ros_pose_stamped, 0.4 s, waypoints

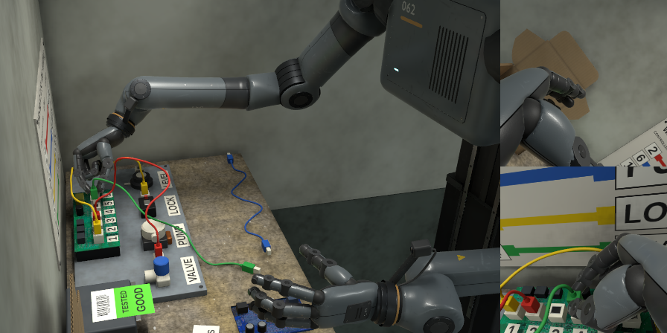R 629 -391 102, 16 66 -73, 94 -32 -9, 0, tips 19 34 123, 24 58 124, 6 44 66, -13 40 59. L 446 138 218, 47 -88 8, -88 -47 -4, 96, tips 17 13 122, 29 -106 123, 6 -107 125, -18 -107 121. Base. Camera 788 773 788, -36 -80 -49, -92 40 2
right_pose: {position: {x: 0.6291, y: -0.3909, z: 0.1021}, orientation: {x: -0.765, y: -0.530, z: -0.273, w: 0.246}}
right_gripper: {position: 0.0000}
right_thumb: {thumb_x: 0.0192, thumb_y: 0.0344, thumb_z: 0.1231}
right_index: {index_x: 0.0245, index_y: 0.0576, index_z: 0.1243}
right_middle: {middle_x: 0.0056, middle_y: 0.0439, middle_z: 0.0661}
right_ring: {ring_x: -0.0133, ring_y: 0.0402, ring_z: 0.0587}
left_pose: {position: {x: 0.4459, y: 0.1378, z: 0.2182}, orientation: {x: 0.574, y: -0.363, z: 0.637, w: 0.365}}
left_gripper: {position: 0.0960}
left_thumb: {thumb_x: 0.0168, thumb_y: 0.0126, thumb_z: 0.1220}
left_index: {index_x: 0.0291, index_y: -0.1060, index_z: 0.1235}
left_middle: {middle_x: 0.0056, middle_y: -0.1069, middle_z: 0.1246}
left_ring: {ring_x: -0.0180, ring_y: -0.1070, ring_z: 0.1210}
base: {forward: 0.0000, left: 0.0000, turn_left: 0.000}

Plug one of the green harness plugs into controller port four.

right_pose: {position: {x: 0.6292, y: -0.3914, z: 0.0920}, orientation: {x: -0.767, y: -0.526, z: -0.273, w: 0.246}}
right_thumb: {thumb_x: 0.0250, thumb_y: 0.0621, thumb_z: 0.1112}
right_index: {index_x: 0.0225, index_y: 0.0314, index_z: 0.1108}
right_middle: {middle_x: 0.0056, middle_y: 0.0439, middle_z: 0.0669}
right_ring: {ring_x: -0.0132, ring_y: 0.0402, ring_z: 0.0586}
